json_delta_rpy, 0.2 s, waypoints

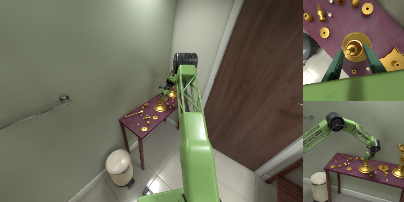R 984 -72 824, -7 43 -90, 99 15 0, 55. Base. Head -9 35. Camera 27 182 1504, 81 -12 -58, -15 -99 0

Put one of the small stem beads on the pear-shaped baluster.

{"arm": {"position": {"x": -3.3, "y": -27.5, "z": 7.3}, "rotation": {"roll": -4.8, "pitch": -0.9, "yaw": -0.8}}, "head": {"pan": 0.1, "tilt": 0.0}}
